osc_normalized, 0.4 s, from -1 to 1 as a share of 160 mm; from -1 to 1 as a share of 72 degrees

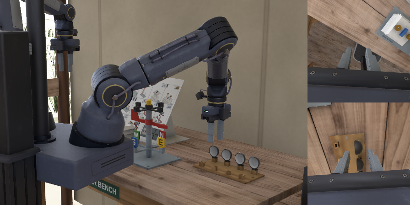R 501 -331 96, 0 0 -100, 97 -25 0, 40. L 402 298 316, -1 0 -100, 21 -98 0, 31. Base. Camera -960 -997 533, 83 53 -19, 54 -84 0

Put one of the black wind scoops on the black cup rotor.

[0.004, 0.001, -0.280, 0.000, 0.000, 0.000, 0.28, 0.000, 0.000, 0.000, 0.000, 0.000, 0.000, 0.45, 0.000, 0.000, 0.000]
